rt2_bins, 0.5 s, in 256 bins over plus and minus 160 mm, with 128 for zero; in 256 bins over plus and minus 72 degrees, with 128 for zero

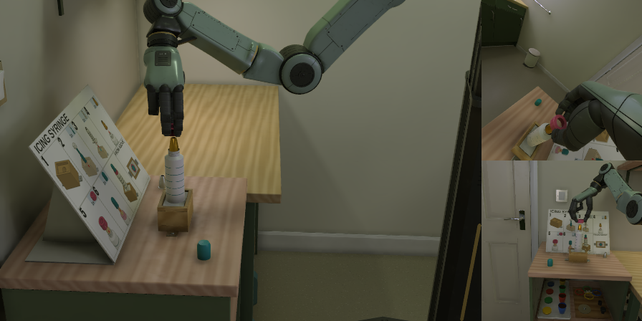R 561 336 235, 1 0 -100, -33 95 0, 27, tips 20 33 148, 31 80 150, 8 78 150, -14 52 68. Camera 100 1519 703, 23 -89 -40, -97 -26 1

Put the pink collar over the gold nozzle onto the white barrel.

0 128 127 122 128 128 128 228 128 124 130 128 131 129 128 130 129 128 128 128
